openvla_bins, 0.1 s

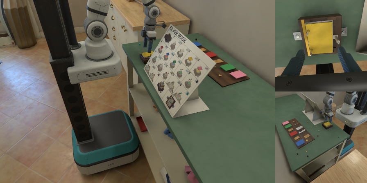R 60 -274 1215, -9 79 61, 31 60 -74, 66. Base. Camera 1506, -1 -77 -64

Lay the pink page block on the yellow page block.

144 122 131 123 129 128 153 128 128 128
